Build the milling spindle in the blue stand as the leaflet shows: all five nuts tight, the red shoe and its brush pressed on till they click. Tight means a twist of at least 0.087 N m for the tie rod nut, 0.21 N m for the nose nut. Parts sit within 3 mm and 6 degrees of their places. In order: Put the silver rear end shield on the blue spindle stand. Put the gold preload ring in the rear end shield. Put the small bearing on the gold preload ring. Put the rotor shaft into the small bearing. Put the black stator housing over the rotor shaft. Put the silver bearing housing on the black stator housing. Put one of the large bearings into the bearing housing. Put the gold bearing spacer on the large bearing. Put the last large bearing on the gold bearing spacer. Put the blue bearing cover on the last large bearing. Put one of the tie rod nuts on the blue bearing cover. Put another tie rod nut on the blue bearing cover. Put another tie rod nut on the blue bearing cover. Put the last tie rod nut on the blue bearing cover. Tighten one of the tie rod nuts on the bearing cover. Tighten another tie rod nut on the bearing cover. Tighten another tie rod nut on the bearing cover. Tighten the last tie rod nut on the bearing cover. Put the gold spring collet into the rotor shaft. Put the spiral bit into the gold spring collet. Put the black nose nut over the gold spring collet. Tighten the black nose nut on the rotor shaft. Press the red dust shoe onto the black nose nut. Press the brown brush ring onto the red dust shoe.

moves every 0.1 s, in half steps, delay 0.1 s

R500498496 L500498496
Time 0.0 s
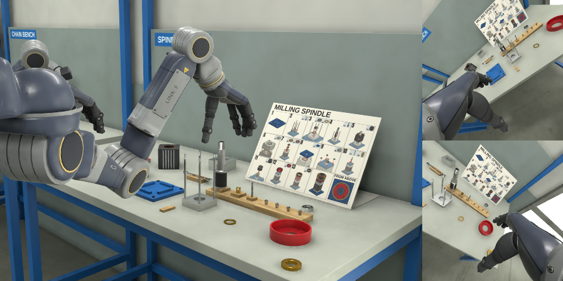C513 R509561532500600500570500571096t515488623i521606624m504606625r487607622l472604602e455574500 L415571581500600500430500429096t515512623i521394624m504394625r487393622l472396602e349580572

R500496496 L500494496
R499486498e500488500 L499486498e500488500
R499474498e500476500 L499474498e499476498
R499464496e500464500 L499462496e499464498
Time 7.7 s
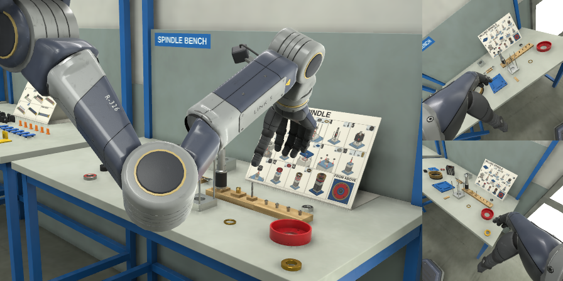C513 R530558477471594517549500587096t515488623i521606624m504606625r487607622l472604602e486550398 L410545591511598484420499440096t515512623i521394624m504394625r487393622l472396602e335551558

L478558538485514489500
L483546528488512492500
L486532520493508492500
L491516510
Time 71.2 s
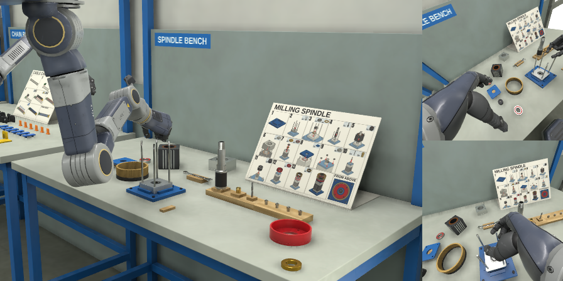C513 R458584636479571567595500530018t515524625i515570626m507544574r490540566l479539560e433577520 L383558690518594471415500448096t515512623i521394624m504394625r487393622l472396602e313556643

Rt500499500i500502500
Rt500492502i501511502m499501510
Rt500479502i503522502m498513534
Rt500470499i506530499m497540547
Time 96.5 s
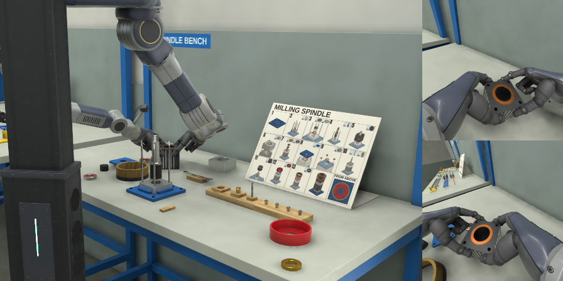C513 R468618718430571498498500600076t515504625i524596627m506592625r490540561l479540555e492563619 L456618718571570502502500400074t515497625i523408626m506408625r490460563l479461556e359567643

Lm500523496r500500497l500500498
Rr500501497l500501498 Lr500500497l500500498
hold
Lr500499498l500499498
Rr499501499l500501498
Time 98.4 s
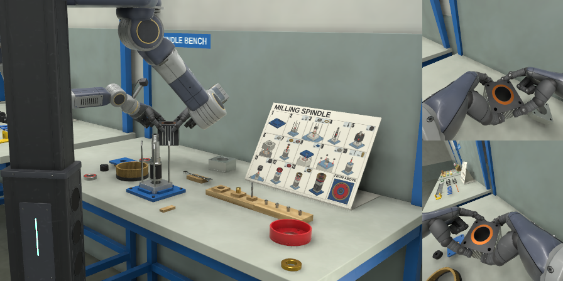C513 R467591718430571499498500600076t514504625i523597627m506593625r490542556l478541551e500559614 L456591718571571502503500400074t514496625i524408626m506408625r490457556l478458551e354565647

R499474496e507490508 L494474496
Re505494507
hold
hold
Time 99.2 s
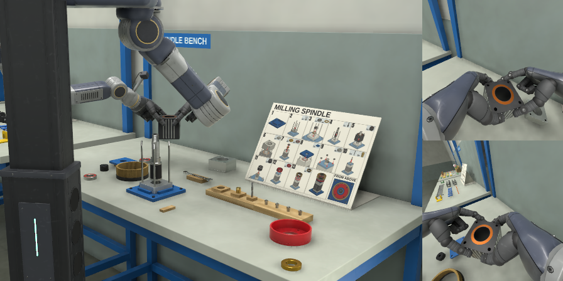C513 R469588717430571499499500600076t515504625i523597627m506593625r490542556l478541551e501558613 L457588717571571501501500400074t515497625i524408625m506408625r490457556l478458551e354564647

Rt504544491i500487502r500501499 B481508458
B476510448
B472511439
R499492496 B470513433
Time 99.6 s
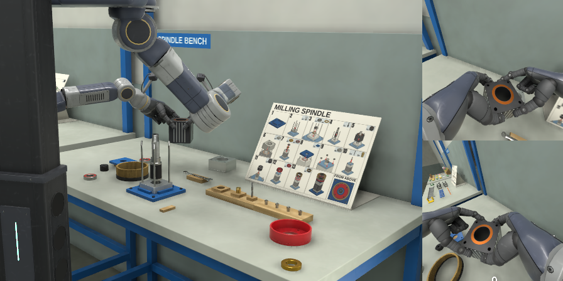C513 R485588693430571511515500599076t515504625i524597627m506593625r490543556l478542551e499558585 L473588695570571489485500401074t515497625i523408625m505408625r490457556l478458551e360565643

B468514428
B466515425
B466516424
B467515426
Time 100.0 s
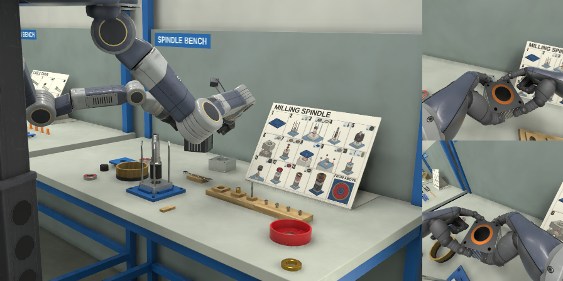C513 R500588658434571526537500593076t515504624i524597627m506593625r490543556l478542551e490558549 L489588662566571474463500407074t515497625i523408625m505408625r490457556l478458551e367564637

B468514429
B471513435
B474511443
B479509452
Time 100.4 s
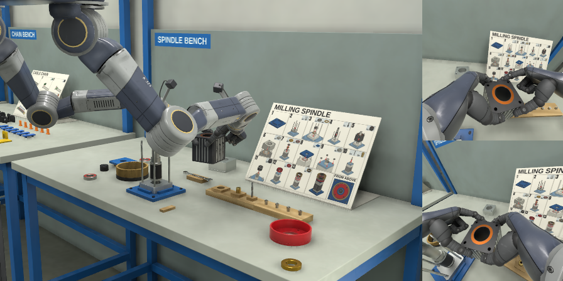C513 R506588627440571537553500585076t515504624i524597627m506593625r490543556l478542551e479558526 L496588633560571463447500415074t515497625i523408625m505408625r490457556l478458551e372564632

B483507463
B489505474
B494502487
hold
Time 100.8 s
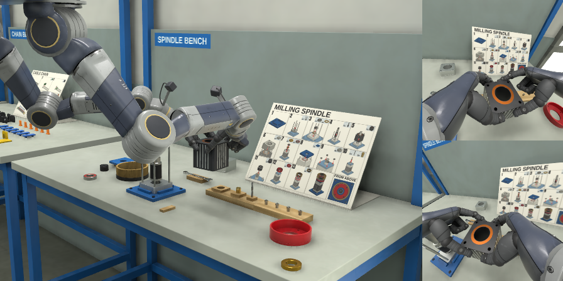C513 R507588610444571543562500579076t515504624i524597627m506593625r490543556l478542551e468558510 L498588617556571457439500421074t515497625i523408625m505408625r490457556l478458551e374564627

hold
Lt503459494
Rt505544492i499487502m499477497
hold
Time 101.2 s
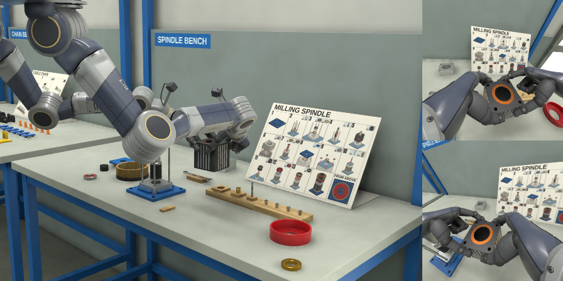C513 R507588610444571543562500579076t515504624i524597627m506593625r490543556l478542551e467558509 L498588617556571457439500421074t515496625i523408625m505408625r490457556l478458551e374564627

hold
hold
hold
R497490499 L494490500
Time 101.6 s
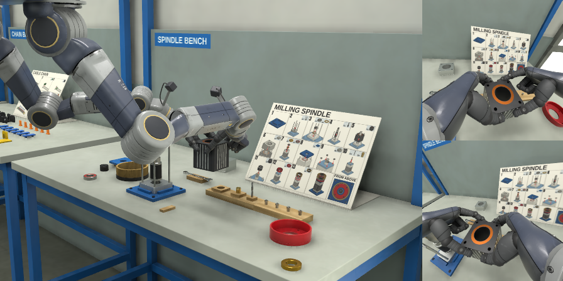C513 R507588610444571543561500579076t515504625i523597627m505593625r490543556l478542551e467558509 L498588617556571456438500421074t515496625i523408625m505408625r490457556l478458551e374564627

R495470498 L494470500
R495448498 L493448498
R495428498 L492428501
R492420501 L488420502
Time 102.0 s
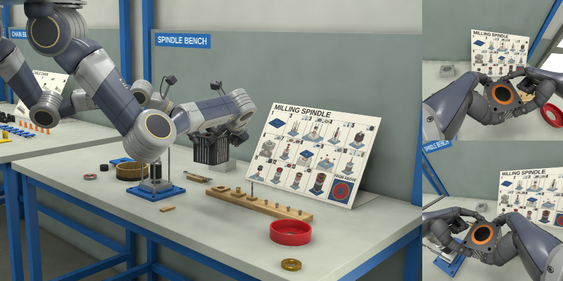C513 R507580610445571543561500579076t515504625i523597627m504593626r490543556l478542551e469556507 L498580617556571456438500421074t515497625i523408625m505408625r490457556l478458551e376563628

R474424512e520478497 L473424512500502500500
R455436523500502500500e514484497 L454436526500504500500
R435458533500504500500e503498503 L435458537
R425476539500506500500e496508508 L424476541499504498500
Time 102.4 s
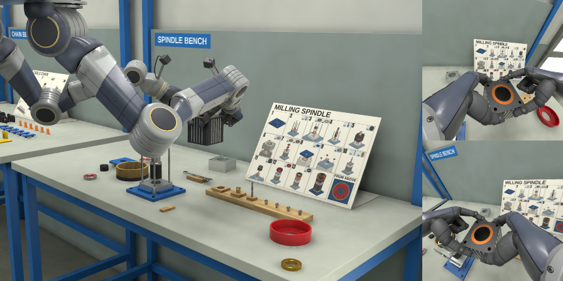C513 R499567615445571544563500578076t515505625i523597627m504593626r490543556l478542551e471554506 L490567622555571456437500422074t515497625i523408625m505408625r490457556l478458551e372563632

R421486540500506500500e493510511 L421486545500506500500
R425486539e496508517 L424486543502506499500
R427486538500504500500e497508520 L426486541502506499500
R425488539500506500500e498508524 L424488541500506500500
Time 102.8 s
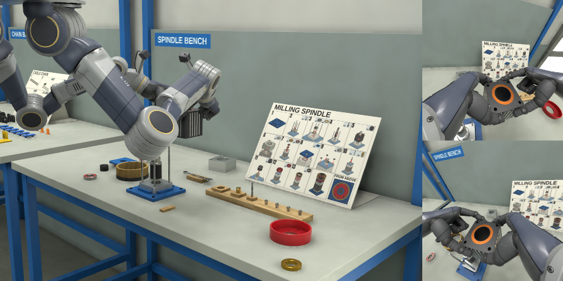C513 R482566624447571546565500576076t515504625i523597627m504593626r490543556l478542551e469557509 L474566632553571454434500425074t515497625i523408625m505408625r490457556l478458551e359568632

R423488540500506500500e500506528 L422488544500506500500e448512498
R425488539500506500500e499506532 L424488543500506500500e452510497
R430488537e500506534 L429488539e459508494
R441494531500504500500e497508533 L440494533500504500500e467508491
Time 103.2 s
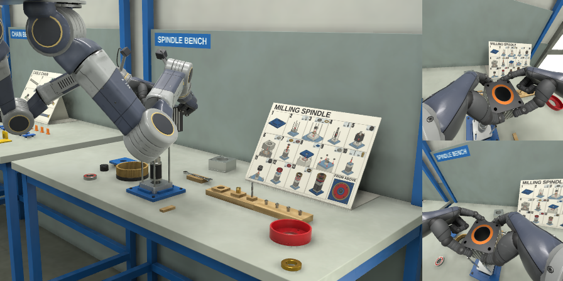C513 R467564633449571548568500573076t515504625i523597627m504593626r490543556l478542551e468559516 L459564641552571452432500427074t515496625i523408625m505408625r490457556l478458551e348570630

R460510519e492510520 L459508522e476508488
R478524508e488512507 L476524509e483510483
R491530499t504544491i499488502m501476496e487514499 L489530500e487510482
R498528494e488512496 L495528498e493508486
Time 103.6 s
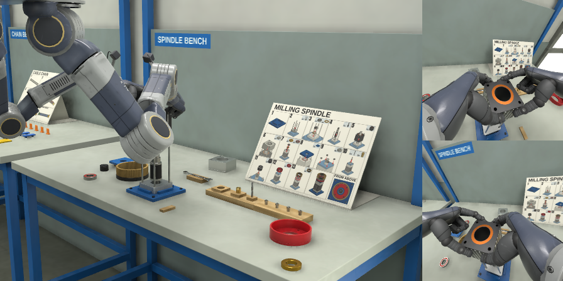C513 R461570637449571549569500572076t515505625i523597627m504593626r490543556l478542551e465562518 L453570645551571451431500428074t514497625i523408625m505408625r490457556l478458551e344573626

R500514496e495504498 L497514497
Re500500500
hold
L495494498
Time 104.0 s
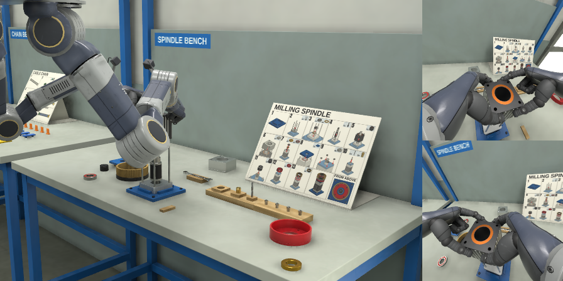C513 R461572637449571549569500572076t515505624i523597627m505593626r490543556l478542551e464563517 L453572645551571451431500428074t514496625i523408625m505408625r490457556l478458551e343573624

R499494496
R499496492502502499500 L496496495502502499500
R500498489504502499500 L497498493503502497500
hold
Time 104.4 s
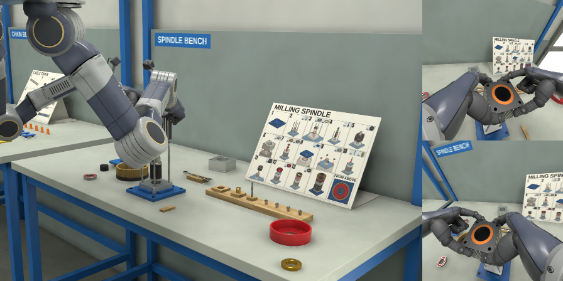C513 R461573636450571550570499572076t515505624i523597627m505593626r490543556l478542551e462564516 L453573644551571451430501428074t515497625i523408625m505408625r490457556l478458551e343574624

R498494494501500497500 L494494496502500499500
L495494498
hold
hold
R499496498 L496494500
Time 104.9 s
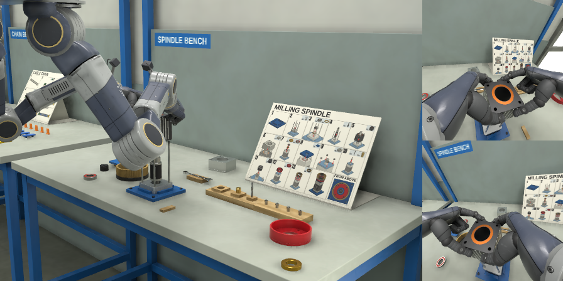C513 R461573636450571550570498572076t515505624i523597627m505593626r490543556l478542551e462564516 L453573644551571452430502428074t515497625i523408625m505408625r490457556l478458551e343574623

L496496500
R499500496 L495500498
R499504496 L495504498
R499506496500500500500e504498499 L495506498
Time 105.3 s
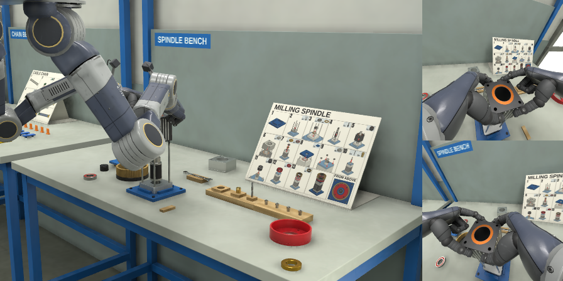C513 R461574636450571550570498572076t515505624i523597627m505593626r490543556l478542551e461565516 L453574644551571452430502428074t515496625i523408625m505408625r490457556l478458551e343574622

R499506496e504496499 L495504498
Re503498501 L495500498
hold
L495494498
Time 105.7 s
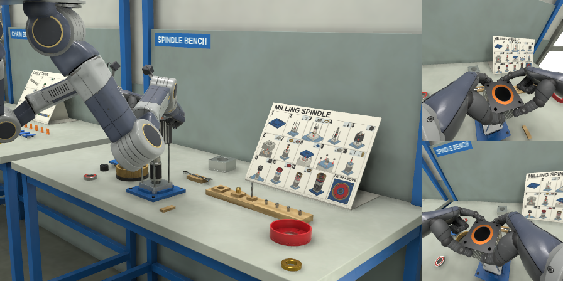C513 R461576636450571550569498572076t515505624i523597627m505593626r490543556l478542551e461565516 L453576644551571452430502428074t515496625i523408625m505408625r490457556l478458551e343574622

hold
R499498496 L495496498
R499514496 L495514498
R499532496 L495532498
R499540496 L497540497
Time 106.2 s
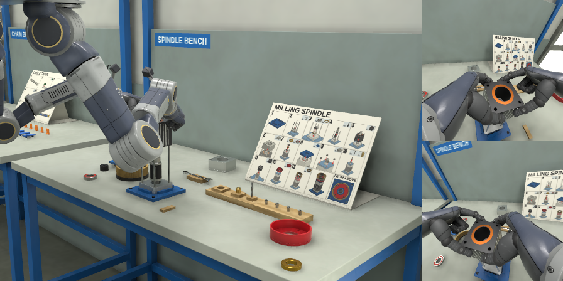C513 R461579636450571550569498572076t515505624i523597627m505593626r490543556l478542551e460565515 L453579644551571452430501428074t515496625i523408625m505408625r490457556l478458551e342575621

R499540496e490506495 L497540499
R499542496t503544492m501476497e492504496 L495542498
R499542496e490506497 L495542498
R499542496e491506499 L495542498
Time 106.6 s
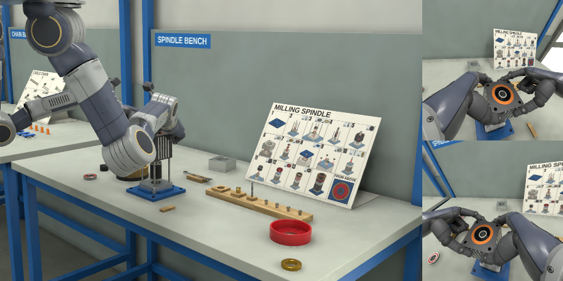C513 R461590636450571550569498572076t514505625i523598627m505593626r490543556l478542551e456568514 L453590644551571452430501428074t515496625i523408625m505408625r490457556l478458551e341577615

R499540496e494504500 L495540498
R499540496 L495540498t502459494i499523499m501523496
R499540496 L496540500
R499542496 L496542500
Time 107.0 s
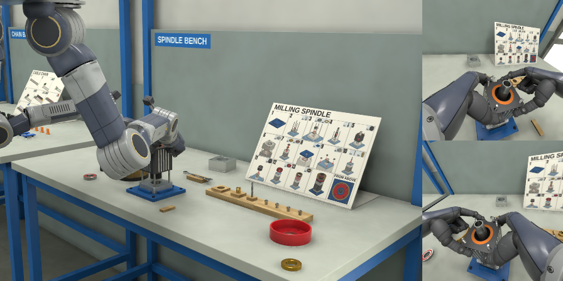C513 R461599636450571550569498572076t514505625i523598627m505593626r490543556l478542551e454569514 L453599644551571452430502428074t514496625i523408625m505408625r490457556l478458551e340577612

R500538496 L497538497
R499530496 L495530498
R499524498t502534496i500491502m501482498 L497524497t502469497i500517500m501517498
Rt501512500i500497501m500494500 L497512497t501489501i500506501m500506500
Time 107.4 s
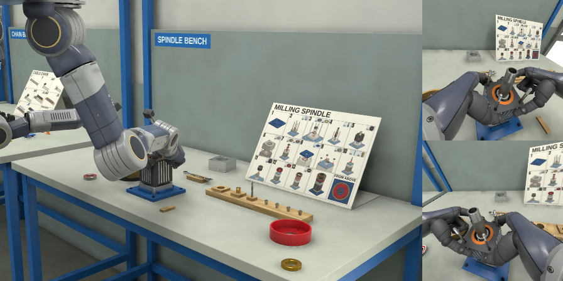C513 R461608636450571550570498572076t514505625i523598627m505593626r490543556l478542551e452570514 L453608644551571452430501428074t514497625i523408625m505408625r490457556l478458551e340578611

R499498496t500499500i499500500m500501500 Lt500501500i500499500m500499500
Rt500498500i499500500m500502500 L497498497500500500500t499502500i500498500m500498500
R497500497t500498500i500501500m500504500 Lt499503500i500497500m500497500
Rt500498500m500505500 Lt500504500i500496500m500496500
